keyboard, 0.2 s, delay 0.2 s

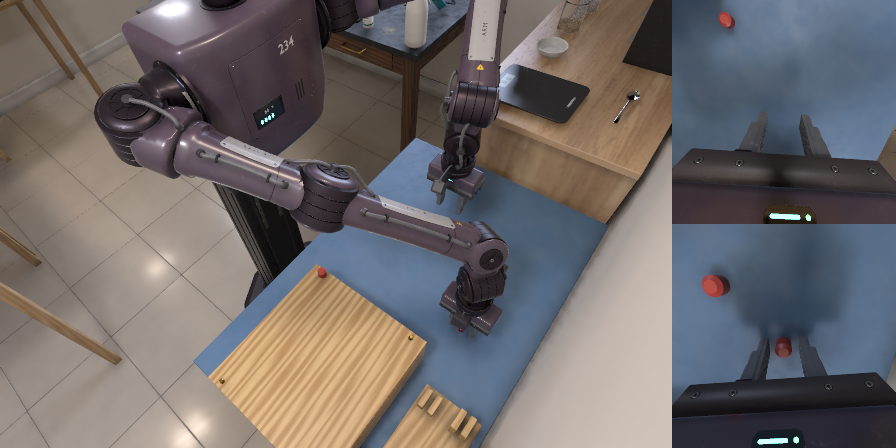R 190 887 349, 0 100 0, 76 0 -65, 36. L 189 769 601, 0 100 0, -76 0 65, 40. Base. Camera 901, -8 80 59, 99 10 0

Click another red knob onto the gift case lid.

R> x36
